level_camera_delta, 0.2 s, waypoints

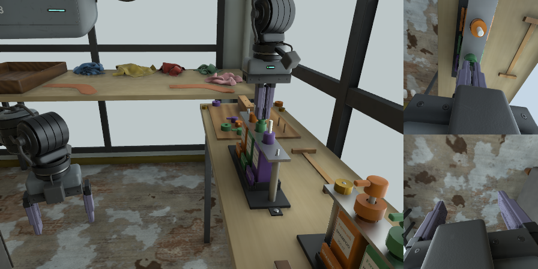R -297 413 471, 0 100 0, -93 0 -37, 94. L 142 203 596, 0 100 1, 100 0 8, 7. Base. Camera 1163, 0 40 92, 100 -1 0

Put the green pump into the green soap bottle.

R500500500 L500510500500500500493
